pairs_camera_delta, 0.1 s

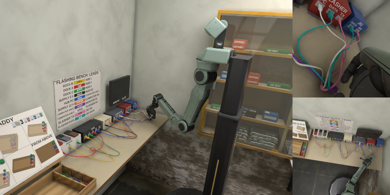R 50 182 1986, 11 91 40, -48 -30 82, 12, tips 22 34 129, 23 79 131, 8 52 89, -13 49 80. Base. Camera 817, 7 -95 -31

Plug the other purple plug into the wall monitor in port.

position x=-4 y=+14 z=+4 rotation rx=+0.2 ry=-1.6 rz=-0.4 grip=-5 thumb thumb_x=+0 thumb_y=+2 thumb_z=-1 index index_x=+0 index_y=-3 index_z=-1 middle middle_x=+0 middle_y=+0 middle_z=-1 ring ring_x=+0 ring_y=+0 ring_z=-2 | base forward=+0 left=+0 turn_left=+0.0
